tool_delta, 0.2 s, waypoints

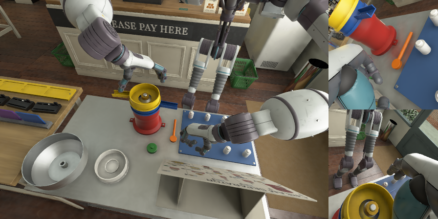R -79 438 498, -2 100 1, 89 1 45, 119, tips 22 -28 143, 30 145 144, 6 145 145. L 135 630 314, -16 96 -21, 78 0 -62, 16, tips 24 -33 133, 26 -83 135, 8 -54 93. Camera 712, 2 77 64, 100 -3 0

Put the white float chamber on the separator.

R476466493499500516500t500500500i500500500m500500500 L499500501500500500501t500500500i500500500m500500500
